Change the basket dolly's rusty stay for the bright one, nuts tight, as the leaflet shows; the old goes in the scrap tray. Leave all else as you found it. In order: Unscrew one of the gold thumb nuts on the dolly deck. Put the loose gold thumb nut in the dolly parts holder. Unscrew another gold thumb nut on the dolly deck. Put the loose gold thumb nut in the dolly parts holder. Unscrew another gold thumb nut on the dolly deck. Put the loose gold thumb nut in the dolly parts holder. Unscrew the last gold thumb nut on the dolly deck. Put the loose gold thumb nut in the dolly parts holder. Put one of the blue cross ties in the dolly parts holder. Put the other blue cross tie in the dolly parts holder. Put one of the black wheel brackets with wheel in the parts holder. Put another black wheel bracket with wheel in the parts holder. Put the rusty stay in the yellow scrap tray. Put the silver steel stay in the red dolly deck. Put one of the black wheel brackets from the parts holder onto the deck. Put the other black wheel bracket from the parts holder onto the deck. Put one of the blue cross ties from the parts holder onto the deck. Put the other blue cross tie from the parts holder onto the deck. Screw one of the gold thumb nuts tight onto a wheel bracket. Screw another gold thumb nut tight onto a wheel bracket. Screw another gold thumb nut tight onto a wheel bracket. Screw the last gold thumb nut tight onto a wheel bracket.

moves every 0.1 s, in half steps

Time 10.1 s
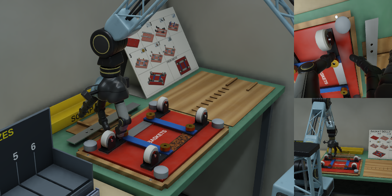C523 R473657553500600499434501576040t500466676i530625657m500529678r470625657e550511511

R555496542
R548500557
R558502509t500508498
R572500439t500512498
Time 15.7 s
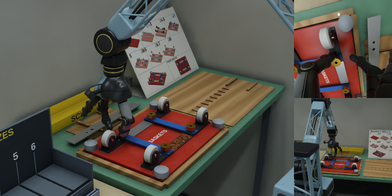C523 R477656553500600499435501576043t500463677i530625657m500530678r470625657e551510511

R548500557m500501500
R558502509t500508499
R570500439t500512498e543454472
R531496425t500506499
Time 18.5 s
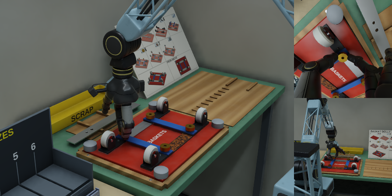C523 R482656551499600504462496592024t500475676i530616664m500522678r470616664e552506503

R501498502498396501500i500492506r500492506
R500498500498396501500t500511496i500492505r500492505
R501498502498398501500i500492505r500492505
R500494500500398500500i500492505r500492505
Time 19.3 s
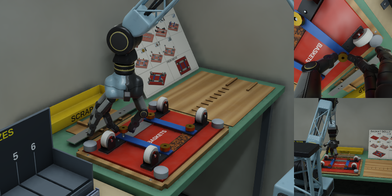C523 R481654551497600499401497490023t500475675i530597675m500522678r470597675e564507520

R500498500500498500500
hold
R500498500500502500500
R501494502
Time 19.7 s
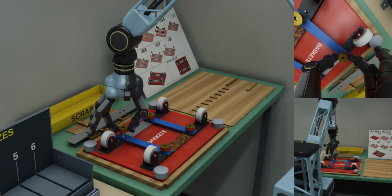C523 R481654551497600500400497491023t500475675i530596676m500522678r470596676e564507520

R503468503500508500500
R511442513500520500500e529472486
R534432543501546502500
R557444577501570502500
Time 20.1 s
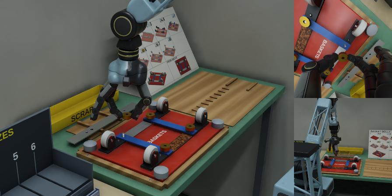C523 R486643557496600501401496514023t500475675i530596676m500522678r470596676e569502517

R575470599500582500500
R580490607500582500500
R582500613501582502500
R584498612501584502500
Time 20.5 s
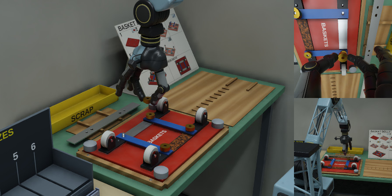C523 R502641580496600503426495567023t500475675i530596676m500522678r470596676e574499518

R584498612502584499500
R582500613502582499500
R582500611502580499500
R584500612502582499500
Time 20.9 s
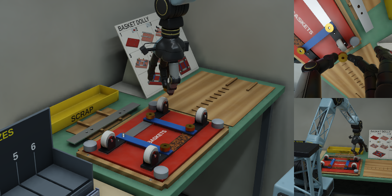C523 R517641600498600504469495595023t500475675i530596676m500522678r470596676e575502523

R582502613504582499500
R581512609504582499500
R572544595504582499500
R558576579504578499500
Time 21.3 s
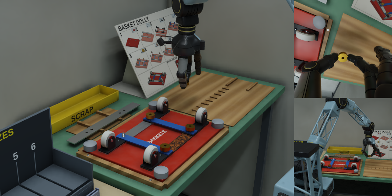C523 R535646624502600505535494594023t500475675i530596676m500522678r470596676e573509532

R535594551504558499500
R518590526502536499500
R506570506502516499500
R500548500t500508498m500487496e493522517
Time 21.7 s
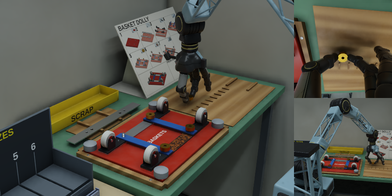C523 R539662630504600505556494583023t500475675i530596676m500522678r470596676e567521540

R499524496t500502499m500496499
R499508498t500499500m500501500
hold
Rt500499500
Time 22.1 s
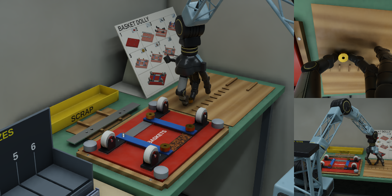C523 R539665630504600505556494583027t500474675i530596676m500525679r470596676e567522542

Rt500498500m500500499
Rt500495500m500502499
Rt500490501i500511494m500507499r500511494
Rt500489501i500517491r500517491
Rt500489501i500517490m500504500r500517490
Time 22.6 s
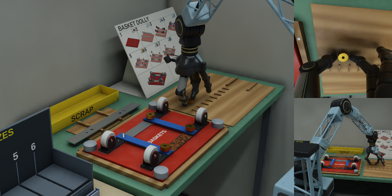C523 R539665630504600505556493583037t500470675i530605671m500530678r470605671e567522542

R499492498t500490501i500515490r500515490
R499464496i500513490r500513490
R492432490500486500500t500498501
R480404473498452501500t500504500i500506495r500506495
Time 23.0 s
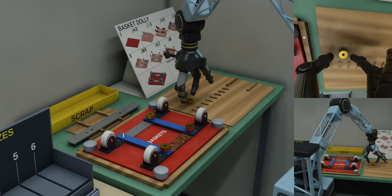C523 R538658629503600506553493584046t500461676i530622659m500531678r470622659e569518539

R464406451498420501500t500505500
R442430427496406501500
R427462407494402500500t500503500
R420486399493402498500
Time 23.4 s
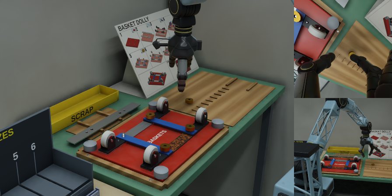C523 R528643615500600505494495600042t500466676i530625657m500531678r470625657e576507530

R418496395495402498500
R418500395496404499500
R419506397495404498500
R426516405495404498500
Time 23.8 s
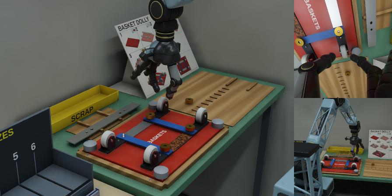C523 R513642596499600503437497578041t500467676i530625657m500531678r470625657e576503525

R438532422495414498500
R463546456497440499500
R485548482497468499500
R497530497498488501500
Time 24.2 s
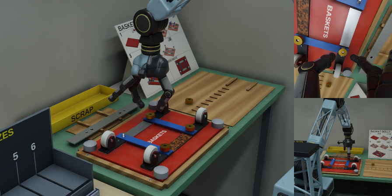C523 R502651582500600500406500533041t500467676i530625657m500531678r470625657e573507528

hold
R502498499
hold
R497506492
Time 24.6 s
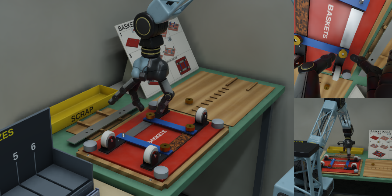C523 R502652582500600500405500532041t500467676i530625657m500531678r470625657e573507529

R489522474
R473532467
R449522488
R453508517
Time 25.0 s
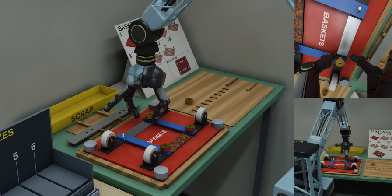C523 R497656578500600500405500532041t500467676i530625657m500531678r470625657e568510529

R496500536
R530500549
R523500570
R521502565t500507499
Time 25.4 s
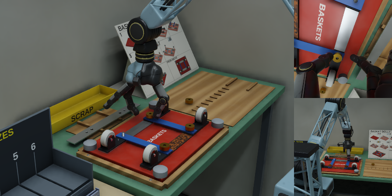C523 R498656586500600499406501533050t500458677i530625657m500531678r470625657e568513532

R563502516t500512498e545480507
R592498467t500511498
R547494452t500503499
R485500450t500499500
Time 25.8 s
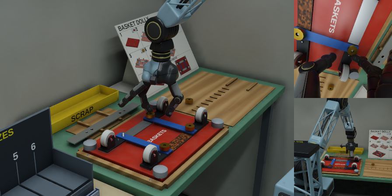C523 R510656585499600501406499533043t500469675i530625657m500536679r470625657e576508532

R479504433m500495499
R481498439m500493499
R436498487m500489498
R406504533m500489498
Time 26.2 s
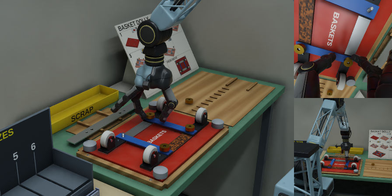C523 R502656576499600500405499532041t500468675i530625657m500532678r470625657e571507528

R455504548m500498500
R517498549m500501500
R522498569m500502501
R519500565t500506499
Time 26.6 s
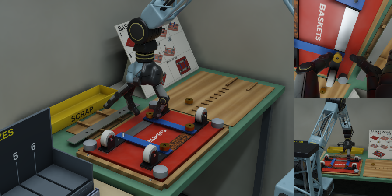C523 R498657586500600499406501533048t500458677i530625657m500530678r470625657e569513533

R563500516t500511498
R592498467t500511498
R547494452t500504500
R485500450t500500501
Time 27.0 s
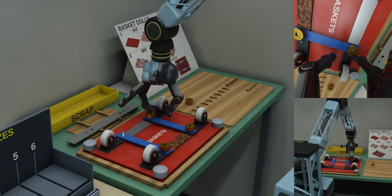C523 R510656586499600501406499533043t500469675i530625657m500535679r470625657e575508531

R479504433
R481498439t500498500m500494498
R436498487m500489498
R408502533m500489498
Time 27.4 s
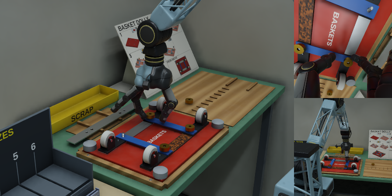C523 R502656576499600500405499532041t500467676i530625657m500532678r470625657e571507527

R455504548m500498500
R517498549m500501500
R522498569t500504500
R520500563t500507499m500502500
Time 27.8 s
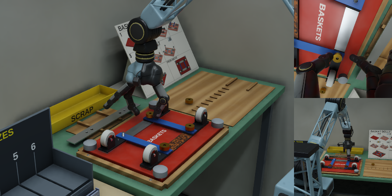C523 R498656586500600499406501533048t500458677i530625657m500530678r470625657e568513533

R563502516t500512498
R590498468t500512498
R547494452t500504499e528466477
R486500450t500499500
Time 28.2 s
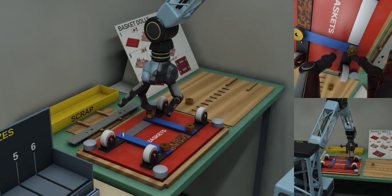C523 R510656585499600501406499533043t500469675i530625657m500536679r470625657e575508531

R479504435m500494499
R481498441m500493499
R437498489m500488498
R408502533m500489498
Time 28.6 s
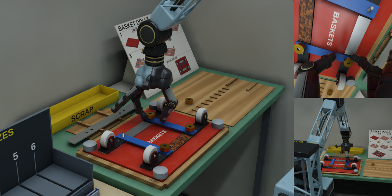C523 R502656576499600500405499532040t500468675i530625657m500532678r470625657e571507528

R453504546m500498500
R515498548m500502500
R522498569m500503501
R518500564t500507499
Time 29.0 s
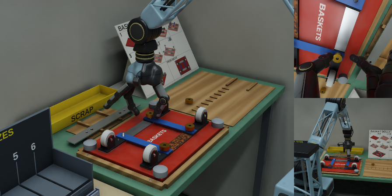C523 R498657584500600499406501533046t500460677i530625657m500530678r470625657e569513533

R563500516t500512498
R592498467t500511498
R547494452t500503500
R485500450t500499501
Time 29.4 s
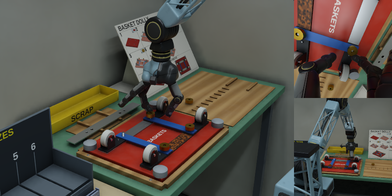C523 R510656585499600501406499533043t500469675i530625657m500536679r470625657e575508531

R479504433m500495499
R481498441m500493498
R436498487t500499500m500489498
R406502533m500489498
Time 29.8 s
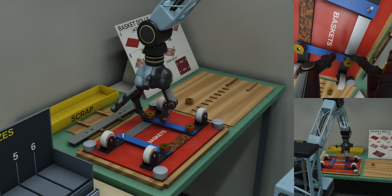C523 R505656576499600500405499533043t500467676i530625657m500534678r470625657e571507528

R455504548m500498500
R517498549m500501500
R522498569t500504499
R507500568
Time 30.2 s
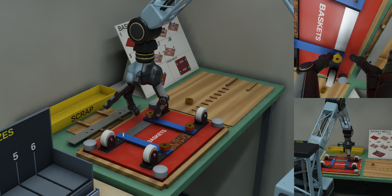C523 R498656586500600499406501533048t500458677i530625657m500530678r470625657e568513533

R523502530t500512498
R546498492t500513498
R540496486t500507499
Rt500501500m500501500
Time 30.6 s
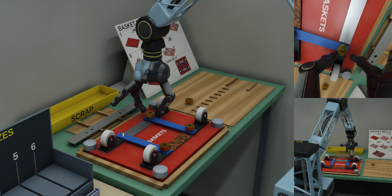C523 R504656589499600500405500532037t500470675i530625657m500530678r470625657e572511533

Rt500498500
Rt500497500
R511500496
R538502489
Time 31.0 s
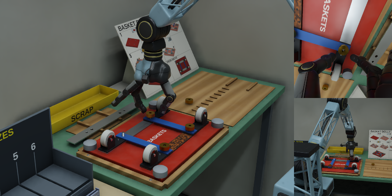C523 R505657588500600500405500532040t500468676i530625657m500531678r470625657e573511533

R544500476
R507498466e506486487
R471500453e488496485
R477500434m500495499
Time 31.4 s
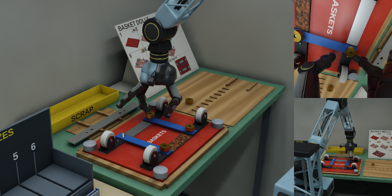C523 R507657583499600500406499533046t500467676i530625657m500537679r470625657e575508531

R481500441m500493499
R438500488m500488499
R411502530m500489498
R457502545m500497500
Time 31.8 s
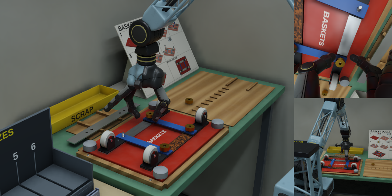C523 R499656578500600500405500532040t500467676i530625657m500530678r470625657e568510529

R517498547m500501500
R520498569t500504500m500503501
R518500562t500507499
R560500515t500510499
